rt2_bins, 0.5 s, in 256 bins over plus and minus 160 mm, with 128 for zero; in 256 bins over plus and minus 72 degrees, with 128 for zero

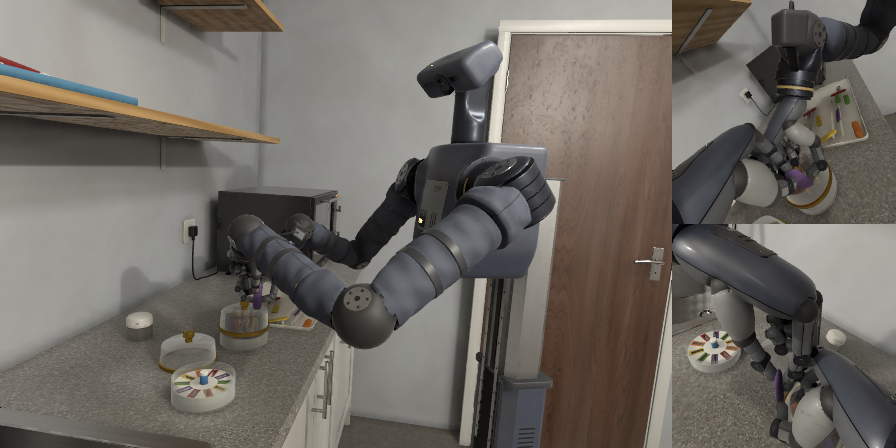R 491 -123 125, 0 39 -92, 100 0 0, 7, tips 17 31 107, 18 61 109, 6 45 66, -10 42 58, -22 41 53. L 496 -108 175, -7 -33 -94, -11 94 -32, 0, tips 15 -36 125, 16 -57 126, 6 -43 75, -10 -40 66, -21 -39 60. Base. Camera 491 898 463, -17 -98 -13, -98 17 5

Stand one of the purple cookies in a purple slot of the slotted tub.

0 128 128 128 128 128 128 236 128 125 129 127 133 130 128 128 128 128 128 128 128 128 128 128 128 128 128 128 128 254 128 123 126 128 133 126 128 128 125 128 128 126 128 128 126 128 128 128
